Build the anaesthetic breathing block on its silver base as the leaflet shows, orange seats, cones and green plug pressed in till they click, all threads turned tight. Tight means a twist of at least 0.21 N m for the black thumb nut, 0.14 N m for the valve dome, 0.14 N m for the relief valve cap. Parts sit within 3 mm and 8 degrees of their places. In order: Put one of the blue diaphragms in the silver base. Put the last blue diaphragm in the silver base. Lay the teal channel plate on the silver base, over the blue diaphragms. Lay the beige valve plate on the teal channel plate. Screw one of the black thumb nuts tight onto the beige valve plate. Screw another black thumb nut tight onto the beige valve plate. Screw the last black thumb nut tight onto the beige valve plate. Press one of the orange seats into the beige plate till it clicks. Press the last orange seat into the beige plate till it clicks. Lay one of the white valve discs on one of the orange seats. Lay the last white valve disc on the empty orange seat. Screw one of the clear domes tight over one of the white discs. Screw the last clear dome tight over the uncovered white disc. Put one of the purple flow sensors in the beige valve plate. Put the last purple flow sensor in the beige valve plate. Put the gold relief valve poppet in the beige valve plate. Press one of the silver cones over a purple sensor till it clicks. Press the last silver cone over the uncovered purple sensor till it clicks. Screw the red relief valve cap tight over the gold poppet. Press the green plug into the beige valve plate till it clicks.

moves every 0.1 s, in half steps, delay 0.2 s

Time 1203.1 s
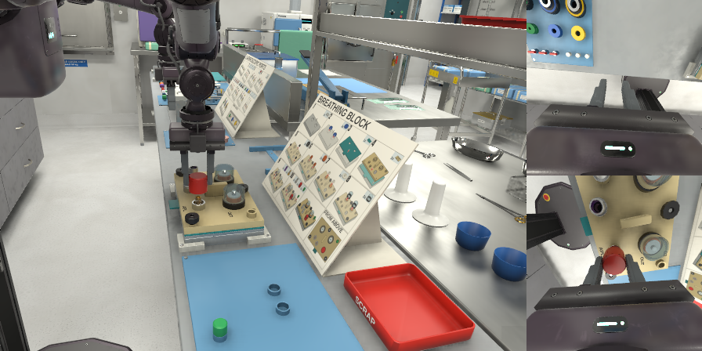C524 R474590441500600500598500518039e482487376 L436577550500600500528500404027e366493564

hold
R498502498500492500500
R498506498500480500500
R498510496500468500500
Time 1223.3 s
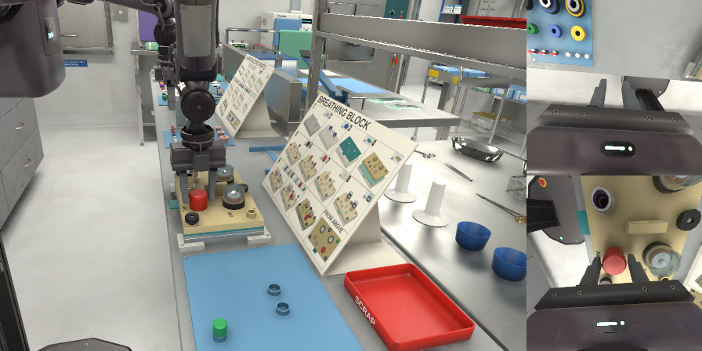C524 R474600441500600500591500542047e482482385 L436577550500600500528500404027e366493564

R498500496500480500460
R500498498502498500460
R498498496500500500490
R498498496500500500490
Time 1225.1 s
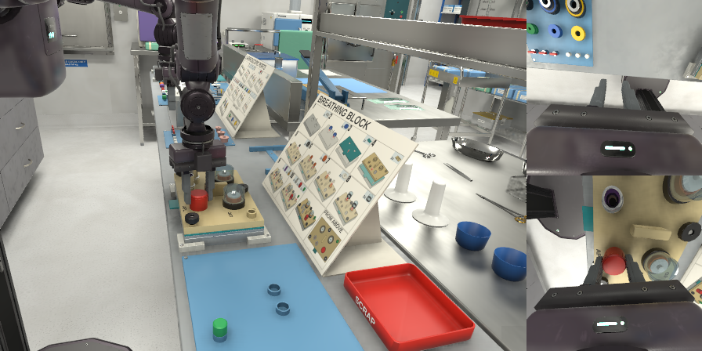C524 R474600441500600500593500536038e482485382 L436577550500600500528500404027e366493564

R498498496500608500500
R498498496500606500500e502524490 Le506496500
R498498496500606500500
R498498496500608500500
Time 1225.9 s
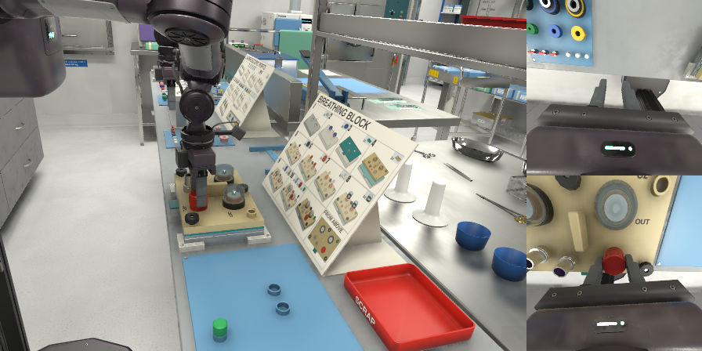C524 R474600441500600500529500404038e483498375 L436577550500600500528500404027e366493564

R498498498500606500500
R498498498500606500500e498518500
R498498498500606500500e500500508
R498498498500606500500e500500506
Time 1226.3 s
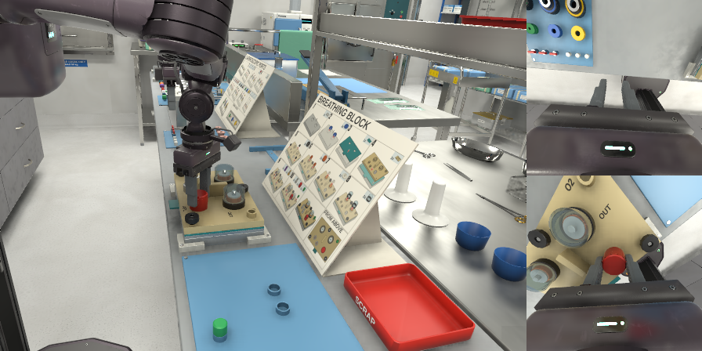C524 R474600441500600500450500414038e482504373 L436577550500600500528500404027e366493564

R498498498500606500500e500504502
R498498498500606500500e500500506
R498498498500606500500e500502502
R498498498500608500500e500500506
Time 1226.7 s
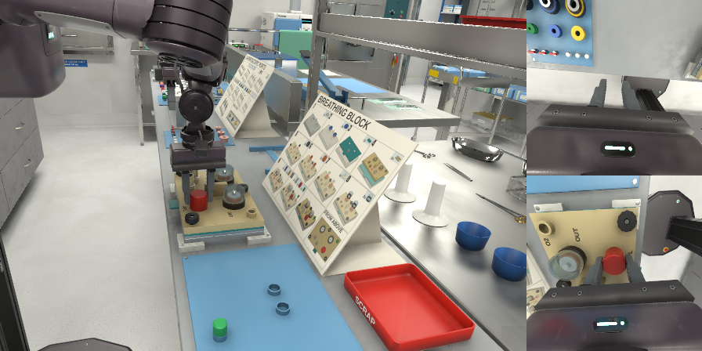C524 R474600441500600500403500478038e482505373 L436577550500600500528500404027e366493564

R498498498500600500500e500498506
R498498498500564500500
R498498498500526500490
R498498496500506500490
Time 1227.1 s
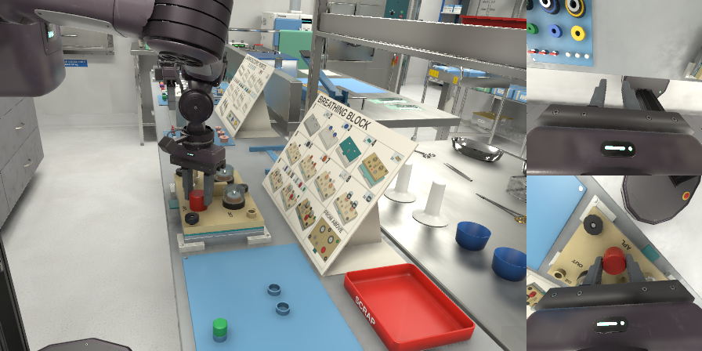C524 R474600441500600500412500548040e482504373 L436577550500600500528500404027e366493564

R498498496500502500490
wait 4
R498498496500502500510
R498498496500502500509
hold
hold
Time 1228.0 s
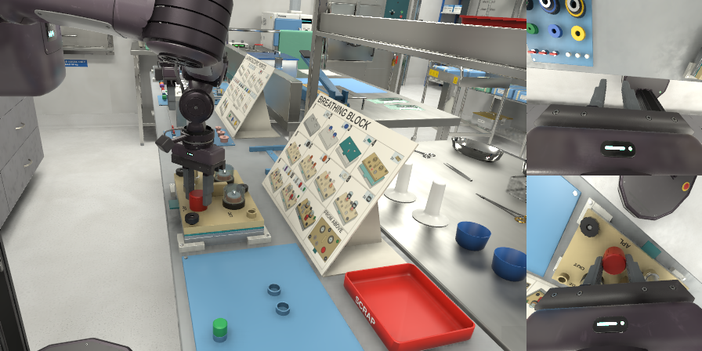C524 R474600441500600500415500553039e482505373 L436577550500600500528500404027e366492564

hold
hold
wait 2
R498482498e502486504
R500464494500498500500e504462500
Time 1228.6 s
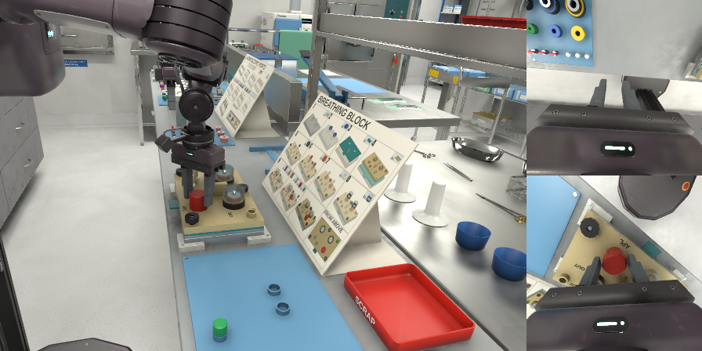C524 R474600441500600500415500553048e482505373 L436577550500600500528500404027e366492564

R507450470500486500500e501444476
R513450439500470500500e492448444
R520476409502456500500
R527506389500446500488
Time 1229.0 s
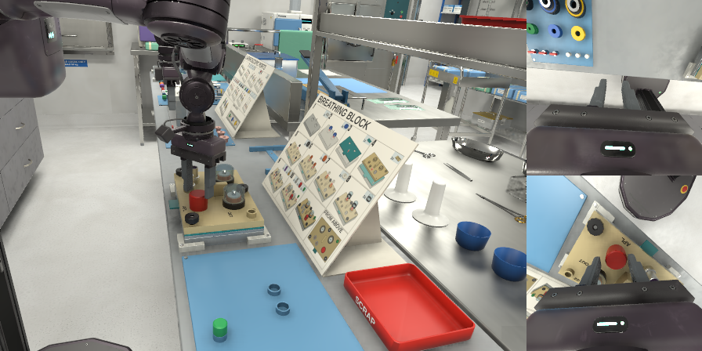C524 R475594438500600499413500549048e482497370 L436577550500600500528500404027e366493564

R529518381500440500500
R529518383500440500500e454494408
R529516383500440500500e448490416
R529516383500440500500
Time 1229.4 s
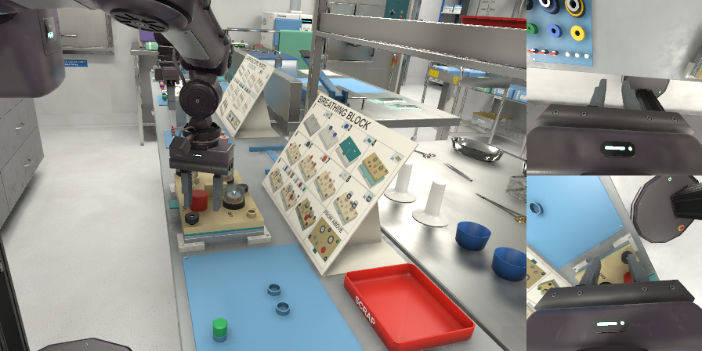C524 R481592416500600500401500512048e475493348 L436577549500600500528500404027e366493564

R527518383500440498500
R527518383500438498500e437518435
R529516383498438500500e440516445
R527518387498442500500e446516454
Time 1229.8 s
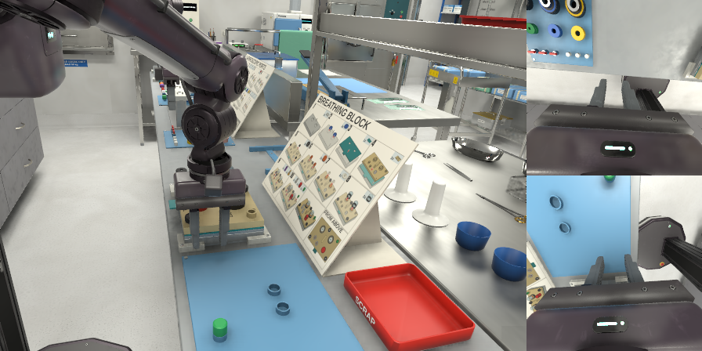C524 R487596390500600500406500467036e462492329 L436577550500600500528500404027e366493564

R524518405500450498500e459514468
R517520427500462498500e473508481
R508522462500480500500e494506496
R501522488
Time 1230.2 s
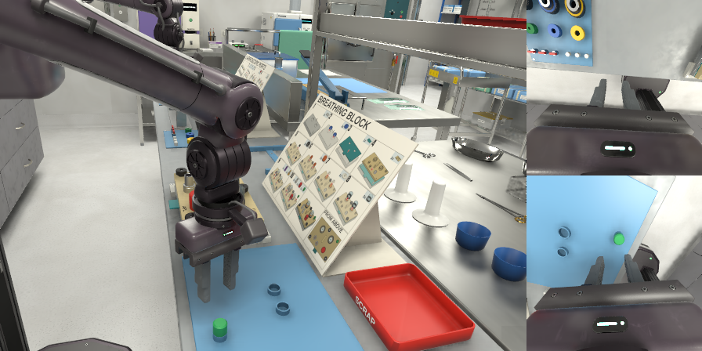C524 R493601365500600500428500430036e448496318 L436577549500600500528500404027e366493564

R500512500498498498500
hold
R496498502500500500500
hold
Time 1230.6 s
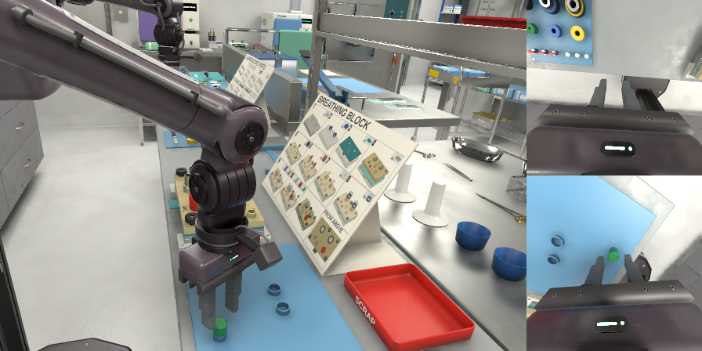C524 R495605360500600500435500424036e448497318 L436577550500600500528500404027e366494564

hold
hold
hold
hold
R498500502
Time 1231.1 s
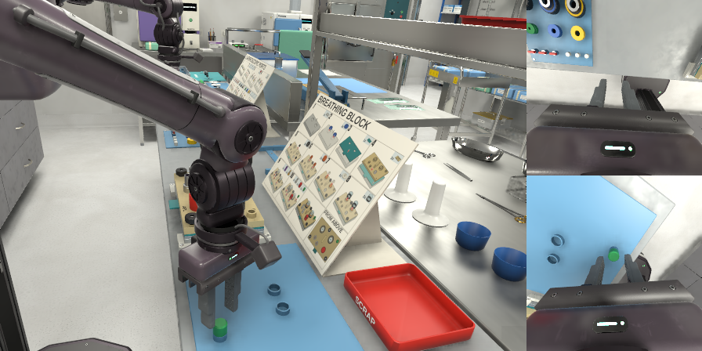C524 R495605361500600500435500424036e448497318 L436577550500600500528500404027e366494564

hold
hold
hold
R500512498
R500528498
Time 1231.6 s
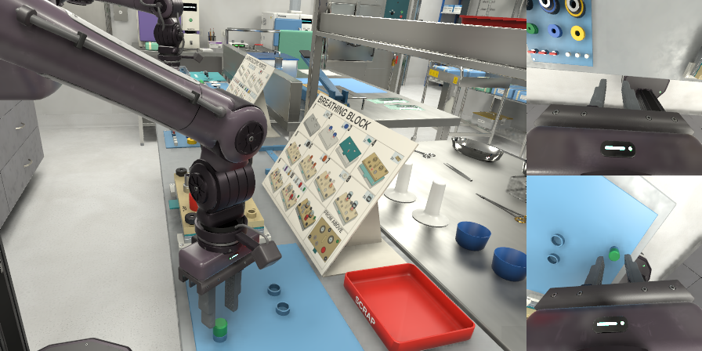C524 R495605361500600500435500424036e448497318 L436577550500600500528500404027e366494564

R498530500
R498526500
R498514498
hold
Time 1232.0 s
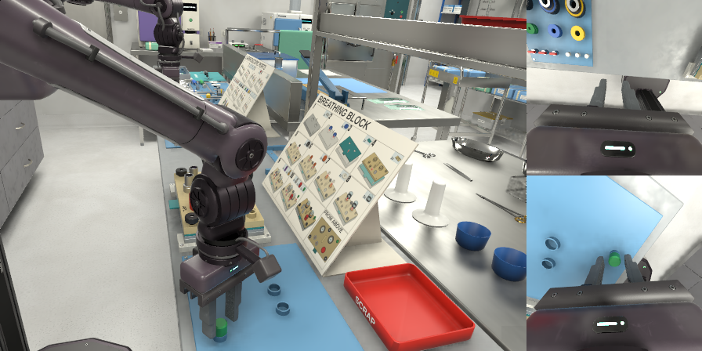C524 R495611361500600500435500424036e450498319 L436577550500600500528500404027e366494564

hold
R498498500500500500464
hold
hold
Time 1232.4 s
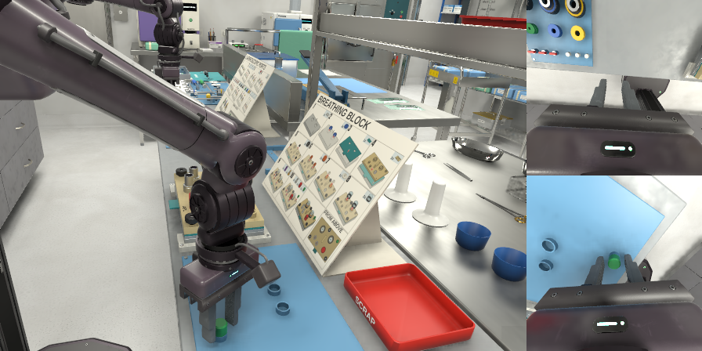C524 R495612361500600500435500424036e451499320 L436577550500600500528500404027e366494564

hold
hold
hold
hold
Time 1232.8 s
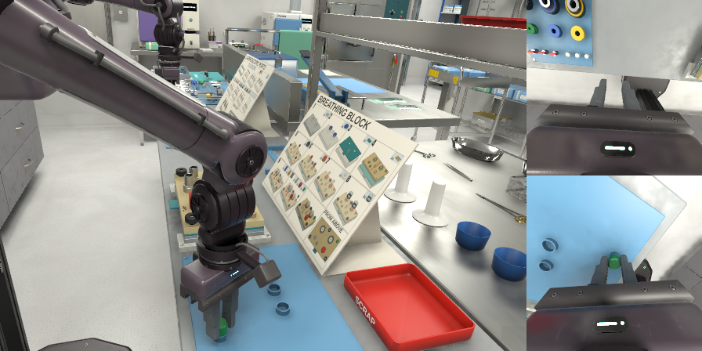C524 R495612361500600500435500424021e451499320 L436577550500600500528500404027e366494564

hold
R498484500
R498468506500496500500
R501456530500484500500
R505452558500468500500
